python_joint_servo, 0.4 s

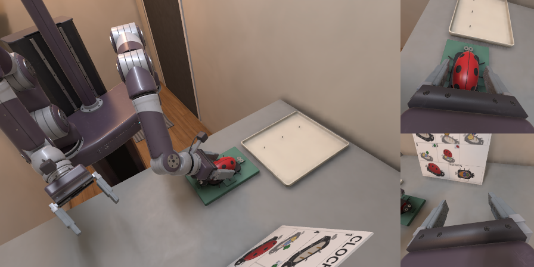R joints 27 -11 37 146 154 53 -2, 381 -263 174, 87 -4 -50, 0 -100 9, 94. L joints -34 33 52 53 126 -68 136, 500 92 55, 29 71 -64, 93 -37 1, 80. Torso joints 639. Base. Camera 790 -276 663, -51 51 -69, 79 61 -13
right.servo_j([0.467, -0.194, 0.643, 2.550, 2.685, 0.924, -0.032])
right.gripper.move(0.094)
left.servo_j([-0.596, 0.573, 0.909, 0.927, 2.205, -1.193, 2.373])
left.gripper.move(0.080)
torso.move(0.639)
base.move(0.000, 0.000, 0.000)

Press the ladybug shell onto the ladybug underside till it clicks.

left.servo_j([-0.598, 0.554, 0.905, 0.938, 2.212, -1.200, 2.362])
